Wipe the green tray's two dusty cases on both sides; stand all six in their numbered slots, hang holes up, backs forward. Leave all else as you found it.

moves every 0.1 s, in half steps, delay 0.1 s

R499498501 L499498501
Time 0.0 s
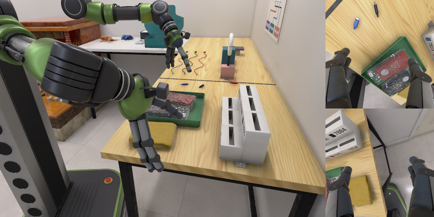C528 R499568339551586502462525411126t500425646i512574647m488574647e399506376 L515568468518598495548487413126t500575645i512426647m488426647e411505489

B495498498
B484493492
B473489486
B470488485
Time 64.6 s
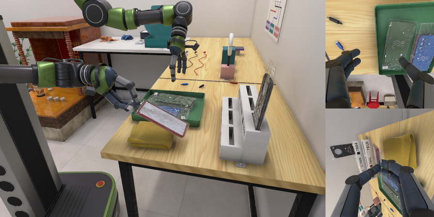C528 R475572388578559478443581515000t500495644i512506645m488506646e356521356 L513572457500600500462500408087t500553645i512448647m488448647e433512480

R463618510
R472600502
R473568479
R473536465
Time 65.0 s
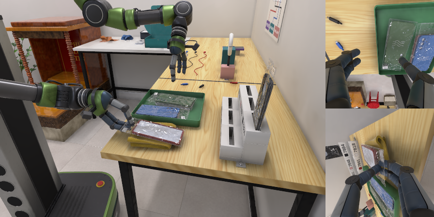C528 R469591389578558478444581515000t500495643i512506646m488506646e362523357 L513572457500600500462500408087t500553645i512448647m488448647e433512480

R486514502
R502506552
R512502573
R509502554
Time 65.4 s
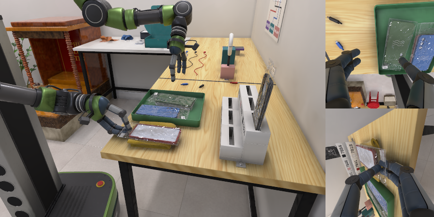C528 R467594391579557478445582515000t500495643i512507646m488507647e363523357 L512572457500600500462500408087t500553645i512448647m488448647e433512480

R492502491t500526483i500478488m500477487
R475502437
R471500421
R477500445
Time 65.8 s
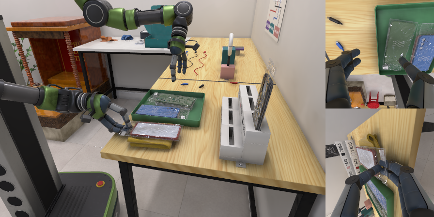C528 R467594390579558478444582515000t500495643i512508646m488507647e365524358 L513572458500600500462500408087t500553645i512448647m488448647e433512480

R497500511
R513502567
R518502581
R510502558
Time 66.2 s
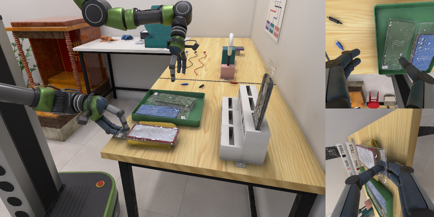C528 R466594391579558478444582515000t500496643i512508646m488507647e363523356 L513572457500600500462500408087t500553645i512448647m488448647e433512480

R490502492
R472500436
R468500421
hold
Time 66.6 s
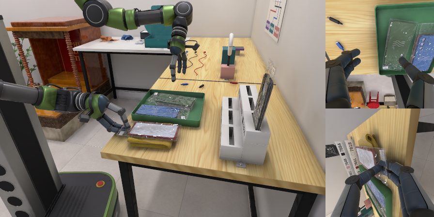C528 R465594390579558478444582515000t500496643i512508647m488507647e365524357 L513572458500600500462500408087t500553645i512448647m488448647e433512480

R497502511
R508502568
R513502583
R507502558
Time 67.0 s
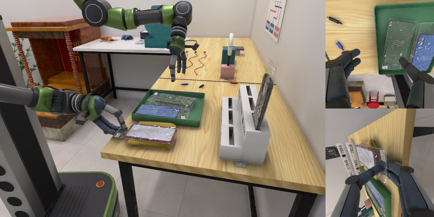C528 R464594392579558478444582515000t500496643i512508647m488507647e363523355 L513572457500600500462500408087t500553645i512448647m488448647e433512480

R488500492 L499498501
R467500438
R464500422
R471502448
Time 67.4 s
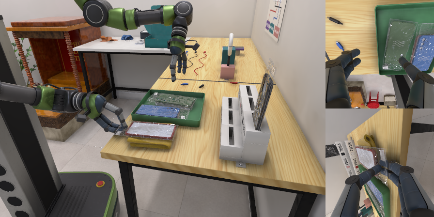C528 R462594391579558478444582515000t500496643i512508647m488508647e365523355 L513572458500600500462500408087t500553645i512448647m488448647e433512480

R482502513
R490502569
R493502585
R490502560
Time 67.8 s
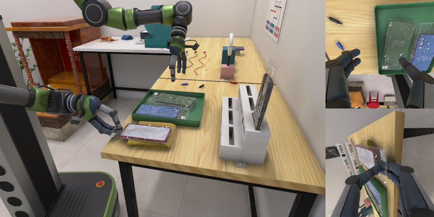C528 R459594392579558478444582515000t500496643i512508647m488508647e364522352 L513572457500600500462500408087t500553645i512448647m488448647e434512480

R470500500
R450500451
R449500435
R462500456
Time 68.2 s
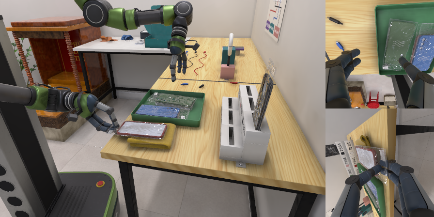C528 R455594393579558478444582515000t500496643i512508647m488508647e367523351 L513572458500600500462500408087t500553645i512448647m488448647e433512480

R477500516t500524485i500477487m500476486
R484502569
R489502580
R489500556
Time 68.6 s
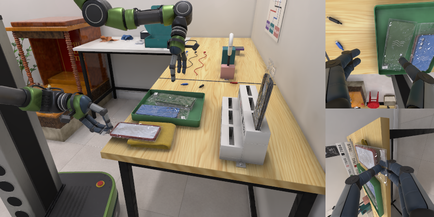C528 R451594395579558478444582515000t500496643i512508647m488508647e369522348 L513572457500600500462500408087t500553645i512448647m488448647e433512480

R470500497
R451500447
R452500436
R464500455
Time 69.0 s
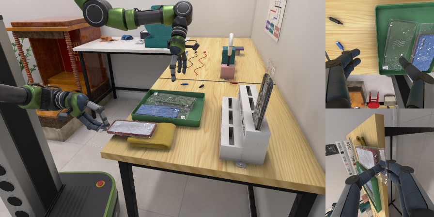C528 R446594395579558478444581515000t500496643i512508647m488508647e372522348 L513572458500600500462500408087t500553645i512448647m488448647e433512480

R481500515
R490500566
R495500580
R493498555
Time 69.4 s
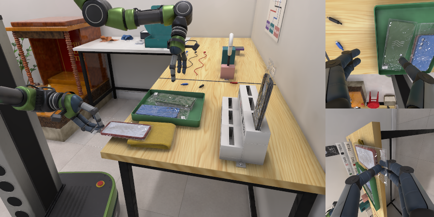C528 R443594398579558478444582515000t500496643i512508647m488508647e375522345 L513572457500600500462500408087t500553645i512448647m488448647e433512480

R478500493
R463500445
R463500430
R474500454
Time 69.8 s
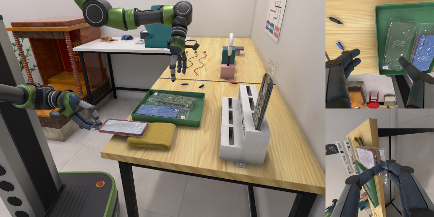C528 R439594397578558478444581515000t500496642i512508647m488508647e377522347 L513572458500600500462500408087t500553645i512448647m488448647e433512480

R492500512
R504500564
R508500577
R507494558
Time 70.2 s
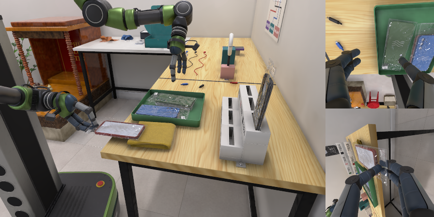C528 R438594399578558478444581515000t500496642i512508647m488508647e379522345 L513572457500600500462500408087t500553645i512448647m488448647e433512480

R512464522
R520426492
R530384470
R536358459
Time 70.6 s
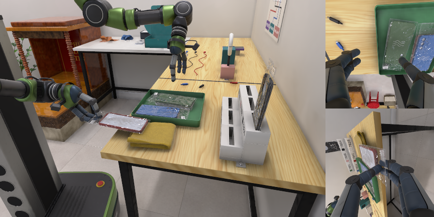C528 R441587403578559478443581515000t500497642i512508647m488507647e378523347 L513572457500600500462500408087t500553645i512448647m488448647e433512480

R536356459
R531370466
R519412477
R509452489
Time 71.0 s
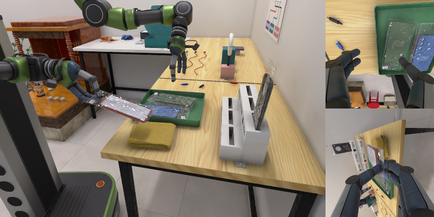C528 R446565396577560478442580516000t500497642i512508646m488507646e369517335 L513572457500600500462500408087t500553645i512448647m488448647e433512480

hold
hold
hold
hold
hold
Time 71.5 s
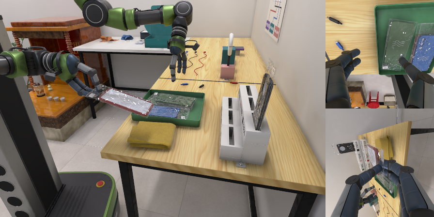C528 R447562396578559478443581515000t500497642i512508646m488507646e367516333 L513572457500600500462500408087t500553645i512448647m488448647e433512480

hold
R499500501
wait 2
R506482497518506502500
R516462494541514506500
R526442490563522510500
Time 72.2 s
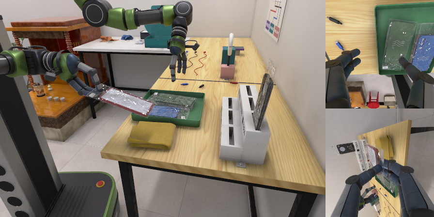C528 R448561395577561480443580520000t500497642i512508646m488507646e366516333 L513572457500600500462500408087t500553645i512448647m488448647e433512480

R533432489579528509500
R535430487586534508500
R535434487590538504500
R536442489591540501500
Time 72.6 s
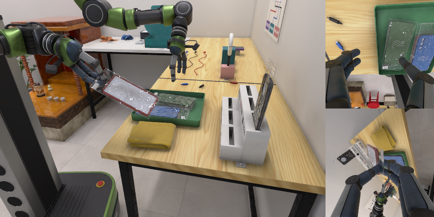C528 R453551394571570497445558560000t500497642i512508646m488507646e356514335 L513572457500600500462500408087t500553645i512448647m488448647e433512480

R536450489588544498500
R536458489586546497500
R535468487585548495500
R533478489584552494500
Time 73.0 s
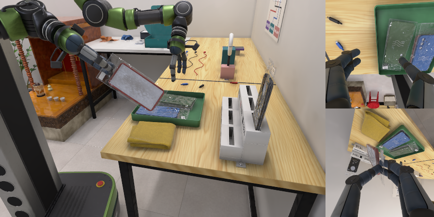C528 R460543392573567514465518592000t500497642i512507646m488507646e347515344 L513572457500600500462500408087t500553645i512448647m488448647e433512480

R533486489582554492500
R532496490581556491500
R532504490580558489500
R532512490578560491500
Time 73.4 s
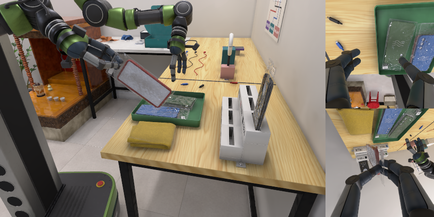C528 R466541391582554520495473596000t500497642i512507646m488507646e345517352 L513572457500600500462500408087t500553645i512448647m488448647e433512480

R533516492577562489500
R531524493575564491500
R531532493575564491500
R531540493573566490500
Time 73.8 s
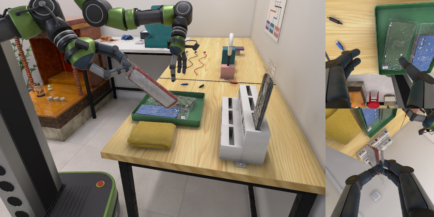C528 R472544389590542510522434572000t500497642i512507646m488507646e348519357 L513572457500600500462500408087t500553645i512448647m488448647e433512480

R531546493573568490500
R533552494571568492500
R533556494570568493500
R529554496563560494500
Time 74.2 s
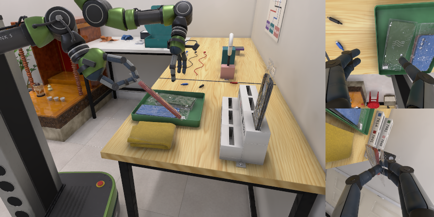C528 R477551387593536491537411528000t500497642i512507646m488507646e353521361 L513572457500600500462500408087t500553645i512448647m488448647e433512480

R523548495553552495500
R513532496534534496500
hold
R500504500507506499500
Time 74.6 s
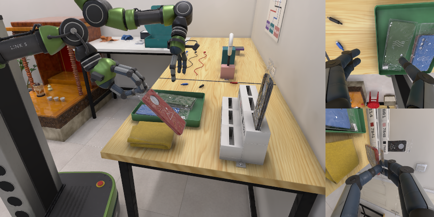C528 R481559386589538476537408492000t500497642i512507646m488507646e358523364 L513572457500600500462500408087t500553645i512448647m488448647e433512480

hold
hold
hold
R489520502500500503500
R477542505501500504500
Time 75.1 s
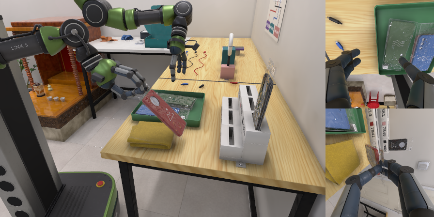C528 R481559386589539475537408490000t500497642i512507646m488507646e359523364 L513572457500600500462500408087t500553645i512448647m488448647e433512480

R464568508501500507500
R456586511502500509500
R451600512504500510500
R453606511504498513500
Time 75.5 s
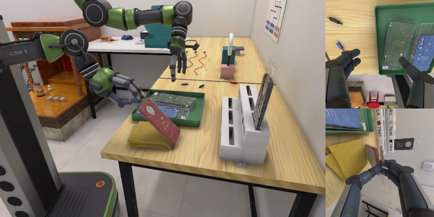C528 R477569387587542475540409489000t500497642i512507646m488507646e357523363 L513572457500600500462500408087t500553645i512448647m488448647e433512480

R460606510505498514500
R469602507505500517500
R478584506506500519500
R485562498506500522500
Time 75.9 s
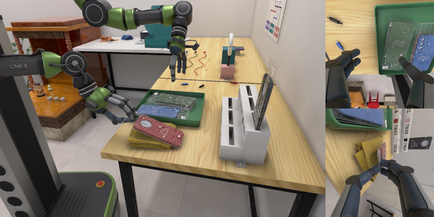C528 R470586389584548477547412487000t500495644i512507646m488507646e357523361 L513572457500600500462500408087t500553645i512448647m488448647e433512480

R481536477t500526483m500478488
R476518462
R484510501501500507500
R501506551
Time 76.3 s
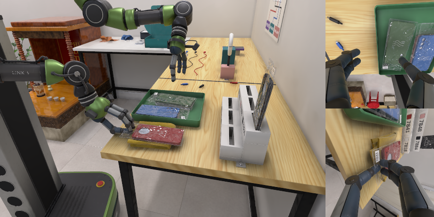C528 R468594387581555478553416485000t500493645i512508646m488508647e357523363 L513572457500600500462500408087t500553645i512448647m488448647e433512480

R510506573
hold
R492504491
R475504437
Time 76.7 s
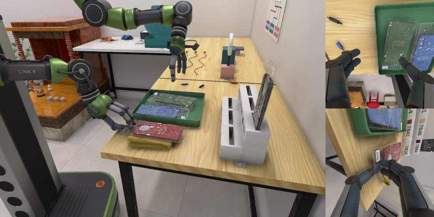C528 R468594395580555477553416485000t500493645i512508646m488508646e362524362 L513572457500600500462500408087t500553645i512448647m488448647e434512480

R469504422
R476506444
R494504508
R509506563
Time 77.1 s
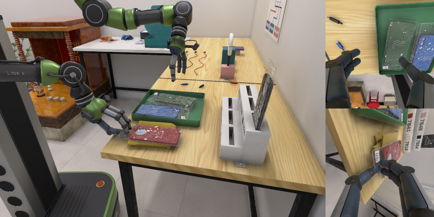C528 R465594386581555479553416486000t500493645i512508646m488508646e355522362 L513572458500600500462500408087t500553645i512448647m488448647e433512480

R515504579
R510504556
R489504491
R472504436
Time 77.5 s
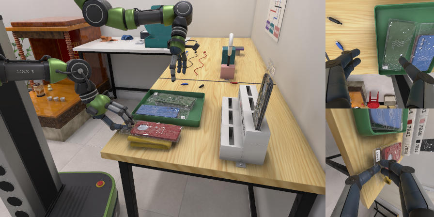C528 R467594395580555477553416485000t500493645i512508646m488508646e361524362 L513572457500600500462500408087t500553645i512448647m488448647e434512480

R467504422
R474504445
R492504510
R507506564
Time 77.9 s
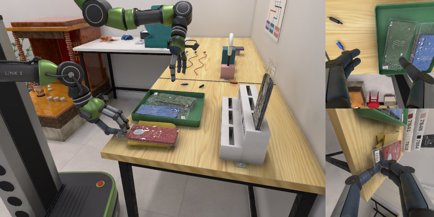C528 R463594387581555479553417486000t500493645i512508646m488508646e354522361 L513572457500600500462500408087t500553645i512448647m488448647e433512480

R512504578
R506504557
R485504492
R467504438
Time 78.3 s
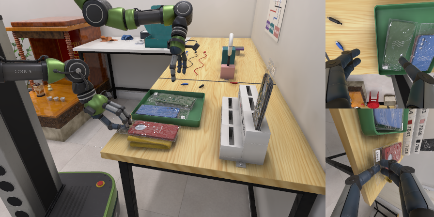C528 R465594396580555477553416485000t500493645i512508646m488508646e360523360 L513572457500600500462500408087t500553645i512448647m488448647e434512480

R464504422
R470504446
R480504510
R486506567
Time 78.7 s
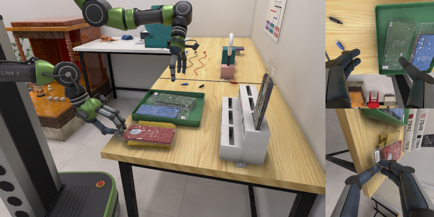C528 R461594387581555479553416486000t500493645i512508646m488508646e352521359 L513572457500600500462500408087t500553645i512448647m488448647e433512480

R489504580
R488504557
R469504499
R450504451
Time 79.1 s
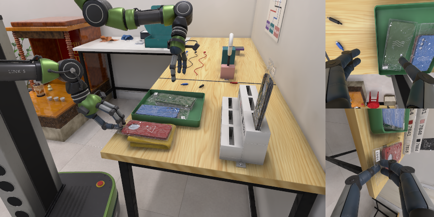C528 R459594397581555477553416485000t500493645i512508646m488508646e358522356 L513572457500600500462500408087t500553645i512448647m488448647e434512480

R448504437
R458502457
R472504514
R482504566
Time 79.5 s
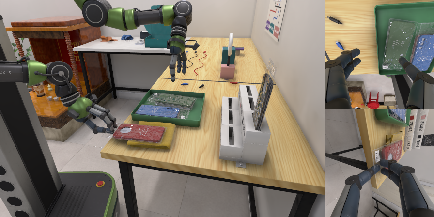C528 R452594390581555478553416486000t500493645i512508646m488508646e351519352 L513572457500600500462500408087t500553645i512448647m488448647e433512480

R489504577
R489502556
R470502497
R451500450
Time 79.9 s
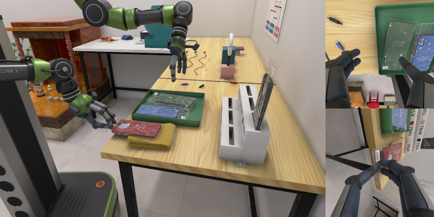C528 R450595399581555477553416485000t500493645i512508646m488508646e358521350 L513572457500600500462500408087t500553645i512448647m488448647e434512480

R449502435
R459502456
R478502515
R487502566
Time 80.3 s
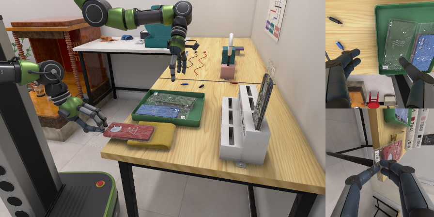C528 R444595392581555478553417486000t500493645i512508646m488508646e352517344 L513572457500600500462500408087t500553645i512448647m488448647e433512480

R495502578t500528481
R493502555
R478500496
R461500446
